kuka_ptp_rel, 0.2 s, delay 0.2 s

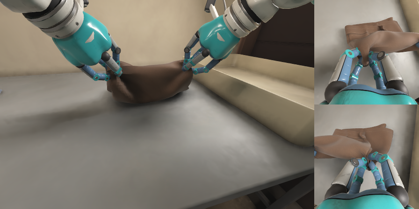R joints 58 60 -54 129 -134 66 26, 481 -147 914, 61 37 -70, -32 -70 -64, 3, tips 0 -3 123, 14 0 123, 0 14 123, -5 0 127. L joints 90 44 -86 126 -140 72 64, 463 48 914, 65 -27 -71, 42 -65 63, 6, tips 0 8 123, 13 0 123, 0 -11 123, -8 0 123. Torso joints 377. Base. Head -9 32. Camera 166 -14 991, 84 -13 -52, -15 -99 0

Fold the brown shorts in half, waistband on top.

R: PTP_REL {A1 -2.70, A2 -0.47, A3 -0.96, A4 1.91, A5 -5.27, A6 0.57, A7 1.67}
R: GRIP(0.0)
L: PTP_REL {A1 -1.61, A2 -1.70, A3 -1.49, A4 1.32, A5 -4.28, A6 2.55, A7 2.06}
L: GRIP(0.0)
